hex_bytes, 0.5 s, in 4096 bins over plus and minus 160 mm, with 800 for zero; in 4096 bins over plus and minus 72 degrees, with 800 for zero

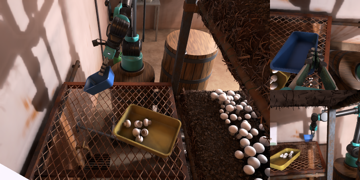R -170 633 791, -40 91 -8, 10 13 99, 2. Camera 1714, 0 70 72, 100 0 0

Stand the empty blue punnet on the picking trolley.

7BF8DDA9A859A297B2FFF
